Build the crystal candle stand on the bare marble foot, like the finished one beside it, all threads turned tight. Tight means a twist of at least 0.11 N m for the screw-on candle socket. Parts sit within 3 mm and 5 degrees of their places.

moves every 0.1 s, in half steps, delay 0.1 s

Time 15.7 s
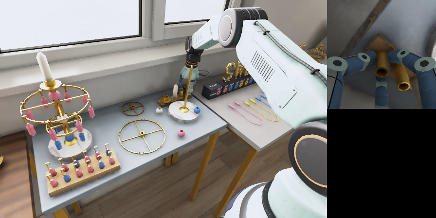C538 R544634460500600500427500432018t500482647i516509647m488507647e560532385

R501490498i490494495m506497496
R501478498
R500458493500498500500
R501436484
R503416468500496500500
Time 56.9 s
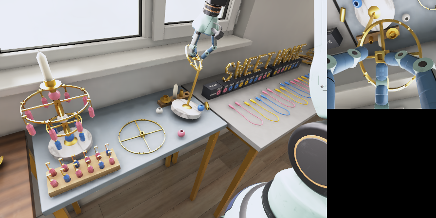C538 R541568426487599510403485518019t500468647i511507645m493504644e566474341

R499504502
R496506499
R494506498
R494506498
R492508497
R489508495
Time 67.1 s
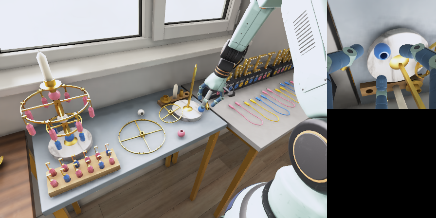C538 R561624422479598500402479498058t500463647i532519647m468518647e572495368

R489532505t500506500i495497500m505497500
R488542504t500506500i495497500m505497500
R490538500t500506500i495497500m505497500
R493524500t500506500i495497500m505497500
R497510501t500506500i495497500m505497500
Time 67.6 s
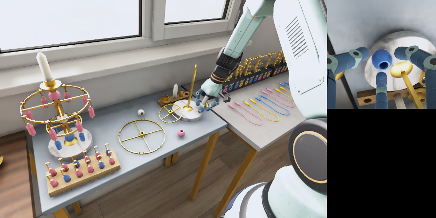C538 R558632422479598500402479498039t500473647i524514647m476514647e571501372

Rt500506500i495497500m505497500
Rt500506500i495497500m505497500
R500500500t500506500i495497500m505497500
Rt500500499i499499499m503498499
Rt500504498i494496497m505497497
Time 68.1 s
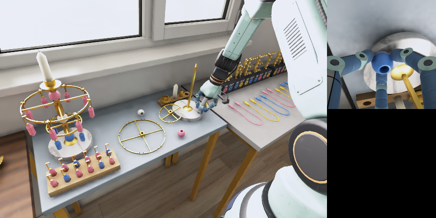C538 R558633422479598500402479498027t500480648i519512648m481511648e571501373

Rt500508496i490493495m509495495
Rt500511496i487492494m512494494
Rm511494495
R503490499
R504476501
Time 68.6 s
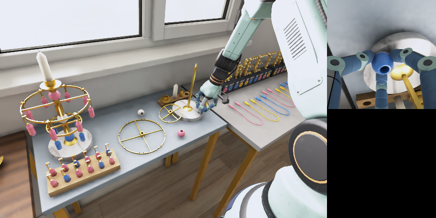C538 R558633422479598500402479498025t500481647i519511647m483510646e571501372

R503454502500496500500
R502432501498494499500
R498410503499492497500
R491396506501488498500
R488388506501486498500
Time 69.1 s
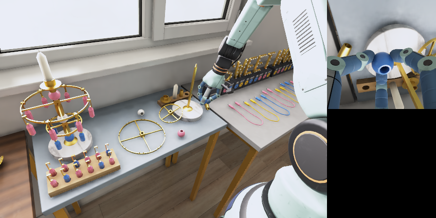C538 R559615423480598499402480493025t500481647i519511647m483510646e571490363

R490384508501484498500
R490382508499484497500
R488384506499486497500
R483388508501484498500
R475396507502484501500
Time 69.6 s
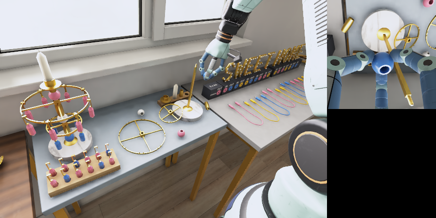C538 R555584425482598498404482479025t500481647i519511647m483510646e571479350

R458424508498482503500
R447454507495480507500
R455480505497482505500
R472494502497488501500
R486500500497492501500
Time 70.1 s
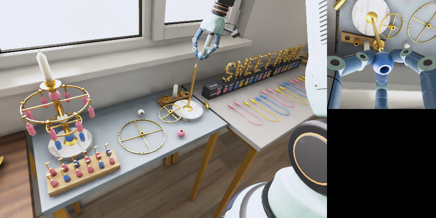C538 R545569426481598493409480464025t500481647i519511647m483510646e568479350

R494500501
R497500501
hold
hold
hold
R502512501t500508497i490493495m509496497
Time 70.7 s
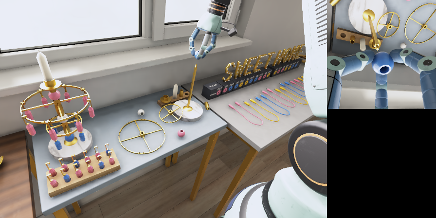C538 R543569426481598492410479462025t500481647i519511647m483510646e568479350

R502526501t500506497i491494496m507497497
R501536503i492494496m506497497
R499538502t500505498i493495497m505497498
R500538500m505498498
R500536500t500505498i494495497
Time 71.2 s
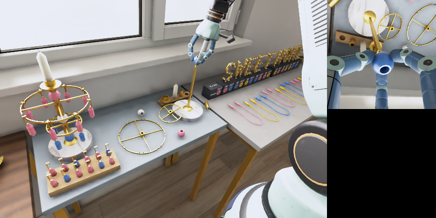C538 R543577426480598492410479462025t500480647i519511647m482510647e567482353

R502540501499500504500i494496497m504498498
R503548499496500509500t500504498
R504552501492500519500t500504499
R507552500489500526500
R507552500487500530500t500503499
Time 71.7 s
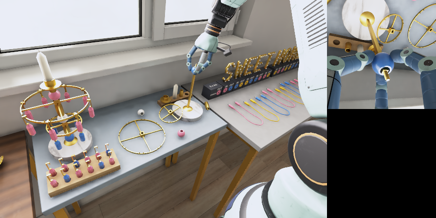C538 R543589427471595488413468463026t500481646i518512647m481511647e569488361

R507554500488500531500
R506558502489500526500i496495498
R504562501492500519500
R503570499498500511500m506498498
R503578499499500504500i495496498
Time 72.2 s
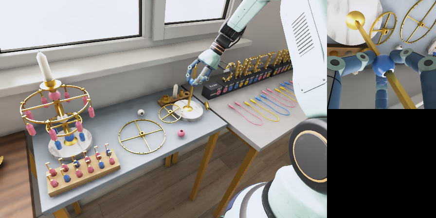C538 R544604426451585479422447467026t500481646i518511646m481511647e574500372

R503580499
R502578501
R500574500
R501566498
R503548499
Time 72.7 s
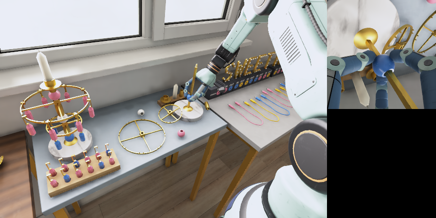C538 R544625427450584478423446467026t500481646i519511647m481512647e574512379

R500530500
R500514500
hold
hold
Rt500504499i489494495m511494495
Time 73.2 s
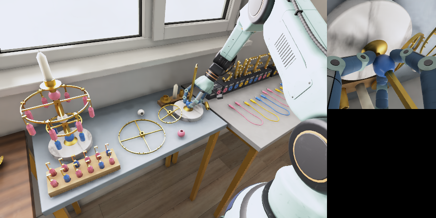C538 R544630427450584479423446467025t500482646i519511647m482512647e574515381

Rt500509496i483491491m518490491
R502500497t500512494i479489488m521488488
R502500494
R505500489t500512495i480489489m521489488
R507500483
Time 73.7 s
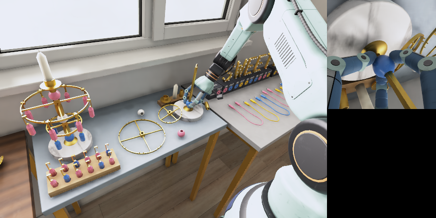C538 R544630426450584479423446467023t500483645i517511646m482510647e574514380

R509500477
R510500471i482489490m522491489
R512500469
R512500469
R510500471
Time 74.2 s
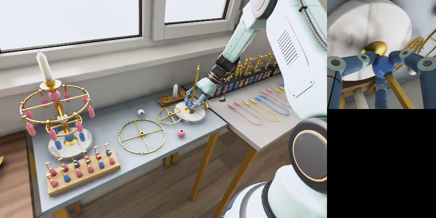C538 R546630421450584480423446467023t500483645i516511646m481511647e575510379

R510500471
R509500472
R509500477t500511495i482490490m523491488
R507500483
R505500486
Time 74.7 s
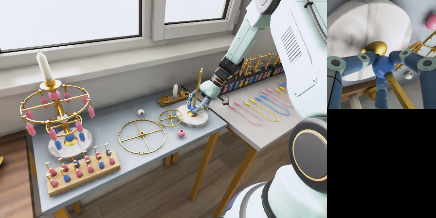C538 R548630416450584480423446467023t500483645i516511646m481511647e576508377

hold
R501500496
hold
hold
hold
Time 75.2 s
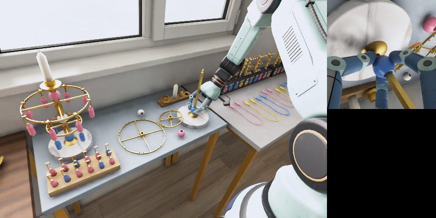C538 R549630415450584479423446467023t500483645i517511646m482511647e576508377

Ri481490490m524491487
hold
hold
Rt500510496i481491490m521491489
Rt500505498i490495496m511496496
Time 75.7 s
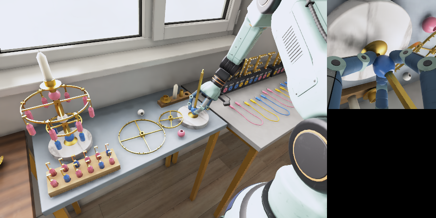C538 R549630415450584479423446467023t500483645i517511646m482511646e576508377

R502498501t500499500i500500501m499500500
Rt500498500i502501500m498501500
R502498501t500496500i503502500m497502500
R506492502t500490500i507504499m493504499
R511482505500502500500t500490500i507503499
R526468511502506497500t500493501i504501500m496502500
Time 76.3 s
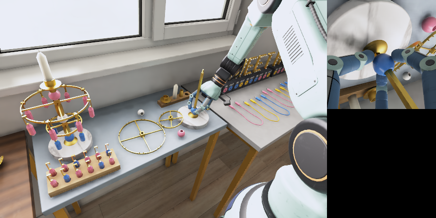C538 R550629415450584479423446467036t500475646i523514647m477514646e577507377

R544464518501514491500
R557488527505536479500
R562516538508554467500
R554522552512564457500
R542518563513566456500
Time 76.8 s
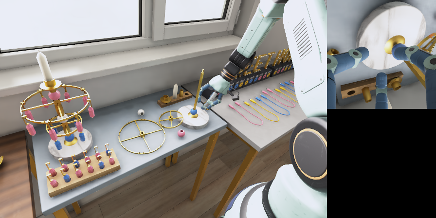C538 R563627423463593497408463491043t500471647i525515647m474515647e578500372

R525516563514558461500
R515520556513546467500
R507518539509532477500
R502512521506518487500
R500504510503508492500
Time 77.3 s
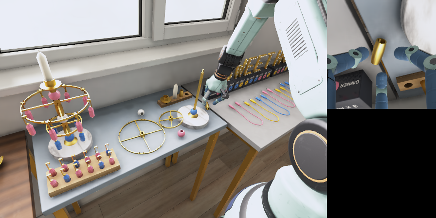C538 R570631437494599516405489530043t500471647i525515647m474515647e572502373

R501502506501504496500
hold
hold
hold
Rt500505500i497498500m496502500
hold
